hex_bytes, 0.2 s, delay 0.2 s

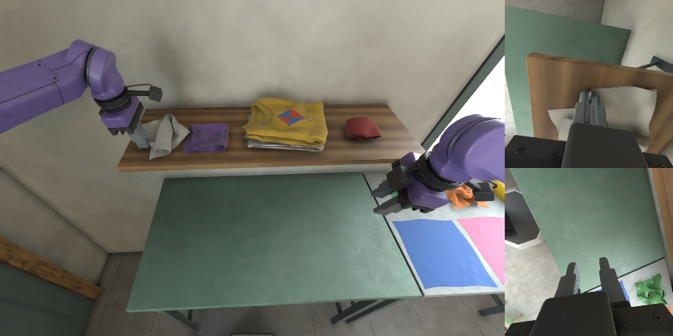R 281 406 268, -18 96 20, 14 -18 97, 30. L -291 390 446, 7 99 9, -3 -9 100, 2. Base. Head 0 48. Camera 754, 0 74 67, 100 0 0

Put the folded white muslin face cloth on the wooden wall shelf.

800800800800800800AE480C80279D800800800FFF800800800800800
